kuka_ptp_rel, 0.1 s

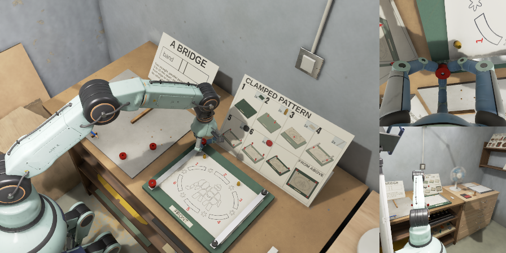R joints 23 41 61 4 67 -167, 565 -240 41, -1 -1 -100, -80 60 1, 22, tips 0 -19 132, 17 9 132, -16 9 133. Torso joints 149. Base. Camera -45 -781 1147, 44 45 -78, 72 -70 1

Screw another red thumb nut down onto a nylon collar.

PTP_REL {A1 0.05, A2 0.04, A3 -0.06, A4 0.18, A5 0.11, A6 11.05}
GRIP(5.2)
SET_thumb({thumb_x 0.0, thumb_y 2.2, thumb_z -2.0})
SET_index({index_x -2.6, index_y -1.6, index_z -2.6})
SET_middle({middle_x 3.1, middle_y -1.6, middle_z -3.0})
